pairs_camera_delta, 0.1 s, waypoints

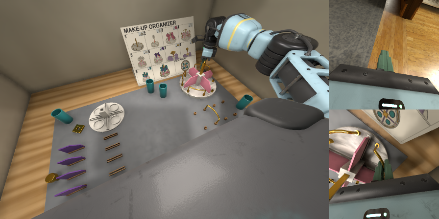R 230 -265 675, -2 56 83, 30 -79 54, 5. L -124 866 501, 34 94 6, -91 35 -23, 0. Base. Head -25 56. Camera 1288, 0 -56 -83

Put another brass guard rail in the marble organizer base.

R: position x=+0 y=+5 z=+4 grip=-5 | L: position x=+0 y=+0 z=+0 grip=+1 | base forward=+0 left=+0 turn_left=+0.0
